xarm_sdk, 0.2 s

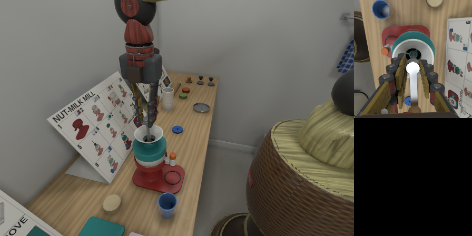R 570 49 278, -1 0 -100, 100 -6 -1, 22. Base. Camera 412 451 574, 13 -81 -57, -98 -18 3
arm.set_servo_cartesian([570.1, 49.3, 278.0, -179.7, 0.3, 86.5])
arm.set_gripper_position(140)
base.move(0.0, 0.0, 0.0)

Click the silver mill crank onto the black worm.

arm.set_servo_cartesian([569.4, 42.5, 264.9, -179.7, 0.4, 86.4])
arm.set_gripper_position(63)
